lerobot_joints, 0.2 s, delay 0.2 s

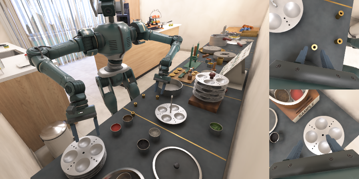R joints 94 66 -112 88 -109 51 47, 562 -447 902, 45 -13 -88, -27 -96 0, 76. L joints 70 47 -95 109 -105 52 -12, 424 101 827, 11 -40 -91, -97 -26 0, 42. Torso joints 398. Base. Camera 1002 -474 1350, -72 46 -52, 57 82 -7
{"right_j1.pos": 94.4, "right_j2.pos": 65.9, "right_j3.pos": -111.8, "right_j4.pos": 87.8, "right_j5.pos": -108.6, "right_j6.pos": 51.0, "right_j7.pos": 47.2, "right_grip.pos": 69, "left_j1.pos": 69.8, "left_j2.pos": 46.8, "left_j3.pos": -94.7, "left_j4.pos": 109.1, "left_j5.pos": -105.0, "left_j6.pos": 52.2, "left_j7.pos": -11.9, "left_grip.pos": 38, "t1.pos": 397.6, "forward.pos": 0.0, "left.pos": 0.0, "turn_left.pos": 0.0}

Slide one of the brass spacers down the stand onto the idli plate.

{"right_j1.pos": 91.7, "right_j2.pos": 67.0, "right_j3.pos": -111.7, "right_j4.pos": 83.0, "right_j5.pos": -107.1, "right_j6.pos": 48.2, "right_j7.pos": 44.4, "right_grip.pos": 69, "left_j1.pos": 69.7, "left_j2.pos": 46.7, "left_j3.pos": -94.8, "left_j4.pos": 109.0, "left_j5.pos": -105.1, "left_j6.pos": 52.2, "left_j7.pos": -11.9, "left_grip.pos": 38, "t1.pos": 397.2, "forward.pos": -0.3, "left.pos": 0.0, "turn_left.pos": 0.0}
